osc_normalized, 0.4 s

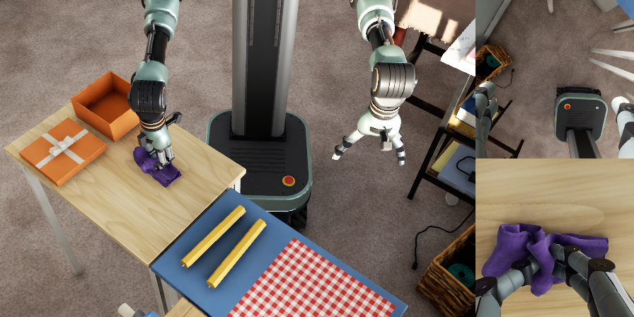R 487 -270 22, 0 0 -100, 67 74 0, 6, tips 0 -22 144, 12 1 146, -12 1 145. L 544 238 142, 0 0 -100, 0 -100 0, 126, tips 0 75 145, 12 -74 147, -12 -74 147. Base. Camera 1325 -50 1078, -63 -1 -78, -3 100 1

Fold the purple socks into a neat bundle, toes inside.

[0.054, 0.055, 0.184, 0.099, -0.094, 0.001, 1.00, 0.000, 0.000, 0.000, 0.000, 0.000, 0.000, 0.000, 0.000, 0.000, 0.000, 0.000, 0.000, 0.000, 0.000, 0.000, -1.00, 0.000, 0.000, 0.000, 0.000, 0.000, 0.000, 0.000, 0.000, 0.000, 0.000, 0.000, 0.000]
